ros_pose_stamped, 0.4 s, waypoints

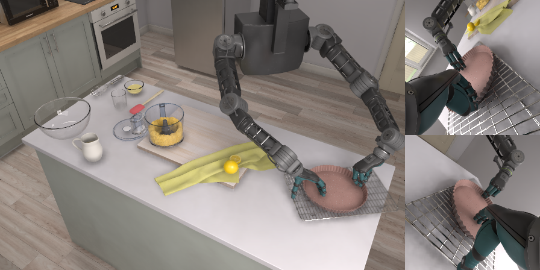R 704 -60 32, 25 2 -97, -1 100 2, 96, tips 15 -11 123, 20 109 123, 4 106 125, -12 106 122. L 703 179 37, 25 -2 -97, 0 100 -2, 0, tips 14 -38 124, 23 -51 124, 8 -52 123, -10 -43 56. Base. Camera 1624 -660 1180, -76 14 -63, 20 98 -2
right_pose: {position: {x: 0.7043, y: -0.0596, z: 0.0324}, orientation: {x: -0.005, y: 0.992, z: 0.009, w: 0.125}}
right_gripper: {position: 0.0960}
right_thumb: {thumb_x: 0.0154, thumb_y: -0.0113, thumb_z: 0.1230}
right_index: {index_x: 0.0205, index_y: 0.1092, index_z: 0.1226}
right_middle: {middle_x: 0.0038, middle_y: 0.1062, middle_z: 0.1251}
right_ring: {ring_x: -0.0123, ring_y: 0.1058, ring_z: 0.1218}
left_pose: {position: {x: 0.7025, y: 0.1789, z: 0.0366}, orientation: {x: -0.003, y: 0.992, z: -0.012, w: 0.126}}
left_gripper: {position: 0.0000}
left_thumb: {thumb_x: 0.0142, thumb_y: -0.0376, thumb_z: 0.1237}
left_index: {index_x: 0.0230, index_y: -0.0513, index_z: 0.1245}
left_middle: {middle_x: 0.0076, middle_y: -0.0516, middle_z: 0.1231}
left_ring: {ring_x: -0.0098, ring_y: -0.0430, ring_z: 0.0556}
base: {forward: 0.0000, left: 0.0000, turn_left: 0.000}

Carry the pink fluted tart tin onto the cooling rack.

right_pose: {position: {x: 0.7035, y: -0.0597, z: 0.0350}, orientation: {x: -0.005, y: 0.992, z: 0.008, w: 0.124}}
right_gripper: {position: 0.0633}
right_thumb: {thumb_x: 0.0150, thumb_y: 0.0082, thumb_z: 0.1242}
right_index: {index_x: 0.0213, index_y: 0.0865, index_z: 0.1257}
right_middle: {middle_x: 0.0039, middle_y: 0.0866, middle_z: 0.1253}
right_ring: {ring_x: -0.0121, ring_y: 0.0864, ring_z: 0.1214}
left_pose: {position: {x: 0.7006, y: 0.1800, z: 0.0323}, orientation: {x: -0.002, y: 0.992, z: -0.007, w: 0.123}}
left_gripper: {position: 0.0106}
left_thumb: {thumb_x: 0.0141, thumb_y: -0.0294, thumb_z: 0.1241}
left_index: {index_x: 0.0237, index_y: -0.0592, index_z: 0.1250}
left_middle: {middle_x: 0.0087, middle_y: -0.0605, middle_z: 0.1237}
left_ring: {ring_x: -0.0098, ring_y: -0.0426, ring_z: 0.0559}
base: {forward: 0.0001, left: -0.0001, turn_left: 0.000}
